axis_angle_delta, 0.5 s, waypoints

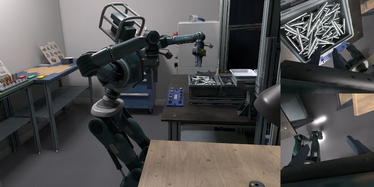R 309 -368 1098, 0 0 -100, 0 -100 0, 110. L 475 350 1040, -2 -38 -92, -51 -79 34, 32. Base. Camera 575 -1472 1410, -27 91 -30, 96 27 -4

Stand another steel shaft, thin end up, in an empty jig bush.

right position: 0.0 0.0 0.0; rotation: 0.58 0.79 -0.19 0.1
left position: 3.6 6.2 -0.8; rotation: 0.73 0.46 0.50 25.9
base: 0.0 0.0 0.0
